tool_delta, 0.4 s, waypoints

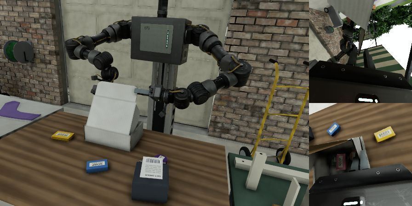R -272 387 906, -20 76 -62, -94 3 34, 2. L -59 265 854, -96 0 29, -25 -49 -83, 20. Base. Camera 531, 2 35 94, 100 -7 0

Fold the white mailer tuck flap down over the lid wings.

R496500506500496500498 L502501508500500500480 B500500500
